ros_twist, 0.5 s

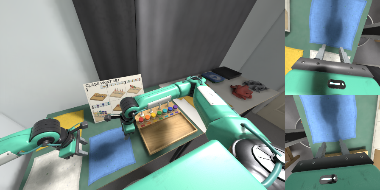R 409 -43 124, 0 21 -98, 100 0 0, 45. L 412 164 125, 1 -22 -98, -100 0 -1, 46. Base. Camera 133 -32 642, 69 -29 -66, -39 -92 0

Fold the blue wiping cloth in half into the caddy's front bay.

right_twist: {linear: {x: 0.001, y: -0.004, z: -0.129}, angular: {x: 0.00, y: 0.00, z: 0.00}}
right_gripper: {position: 0.045}
left_twist: {linear: {x: -0.001, y: -0.003, z: -0.128}, angular: {x: 0.00, y: 0.01, z: 0.00}}
left_gripper: {position: 0.043}
cmd_vel: {linear: {x: 0.000, y: 0.000}, angular: {z: 0.000}}
